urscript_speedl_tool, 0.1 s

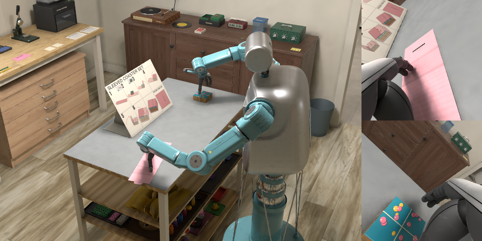R 132 1225 2457, 0 100 0, 49 0 87, 96, tips 15 -12 123, 21 106 124, 4 106 125. L -153 1301 1809, -1 100 1, 6 1 -100, 96, tips 15 37 106, 21 -130 107, 4 -132 108. Base. Camera 1297, 0 51 86, 100 1 0

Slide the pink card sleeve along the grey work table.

speedl(in_tool([0.000, 0.000, 0.000, 0.00, 0.00, 0.00]), a=5) # right
rq_move(0) # right
set_thumb([0.000, 0.000, 0.000]) # right
set_index([0.000, 0.000, 0.000]) # right
set_middle([0.000, 0.000, 0.000]) # right
speedl(in_tool([0.045, -0.116, 0.001, -0.04, -0.01, 0.25]), a=5) # left
rq_move(0) # left
set_thumb([0.000, 0.000, 0.000]) # left
set_index([0.000, 0.000, 0.000]) # left
set_middle([0.000, 0.000, 0.000]) # left
set_base([0.000, 0.000, 0.00])
